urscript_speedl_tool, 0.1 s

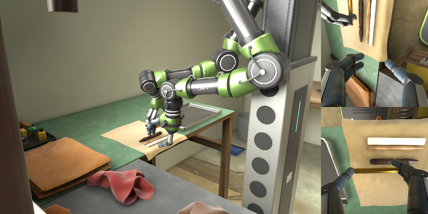R -14 481 1243, 0 100 0, -63 0 -77, 91, tips 0 -55 145, 12 46 147, -12 60 146. L -21 462 1046, -46 77 45, 55 64 -54, 48, tips 0 33 146, 12 -32 147, -12 -32 146. Base. Camera 534, 0 30 95, 100 1 0

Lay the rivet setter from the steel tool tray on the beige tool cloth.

speedl(in_tool([0.041, 0.121, 0.029, 0.03, -0.01, 0.09]), a=5) # right
rq_move(95) # right
set_thumb([0.000, 0.000, 0.000]) # right
set_index([0.000, 0.000, 0.000]) # right
set_middle([0.000, 0.011, -0.004]) # right
speedl(in_tool([0.000, 0.000, 0.000, 0.00, 0.00, 0.00]), a=5) # left
rq_move(157) # left
set_thumb([0.000, 0.000, 0.000]) # left
set_index([0.000, 0.000, 0.000]) # left
set_middle([0.000, 0.000, 0.000]) # left
set_base([0.000, 0.000, 0.00])
